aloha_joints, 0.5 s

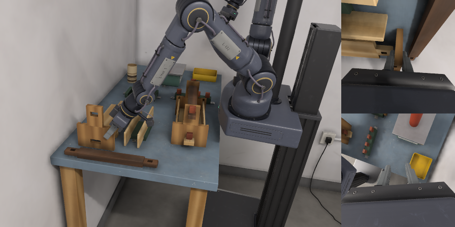R joints 86 -11 20 105 23 71 76, 266 -465 334, 38 22 -90, 50 -86 0, 36. L joints 21 42 -5 106 7 -9 -32, 545 364 69, 57 5 -82, -9 100 0, 16. Torso joints 591. Base. Camera 128 1218 647, 19 -87 -46, -97 -25 7
[0.369, 0.736, -0.084, 1.844, 0.127, -0.151, -0.566, 0.14, 1.495, -0.190, 0.348, 1.829, 0.394, 1.247, 1.321, 0.32, 0.591, 0.000, 0.000, 0.000]

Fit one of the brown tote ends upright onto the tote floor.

[0.315, 0.749, -0.107, 1.868, 0.157, -0.191, -0.555, 0.00, 1.495, -0.190, 0.348, 1.829, 0.394, 1.247, 1.321, 0.32, 0.591, 0.000, 0.000, 0.000]
